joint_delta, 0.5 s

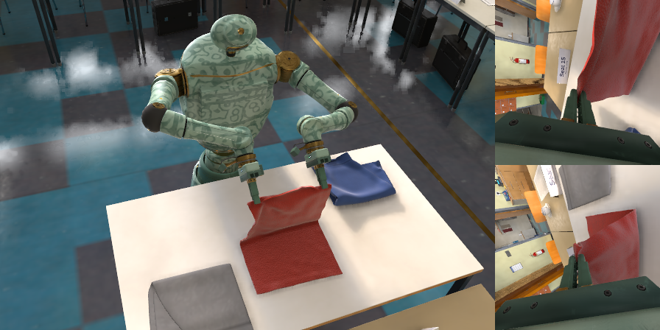R joints 117 23 -111 103 -155 80 -18, 634 -75 1035, 79 1 -61, -61 1 -79, 4. L joints 76 38 -61 110 62 -101 1, 631 174 1029, 79 -1 -62, -62 0 -79, 4. Torso joints 282. Base. Camera 1530 -451 2150, -67 25 -70, 32 95 4

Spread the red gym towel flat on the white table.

R480511476599476553551496 L444540479601532442584496 B500500500
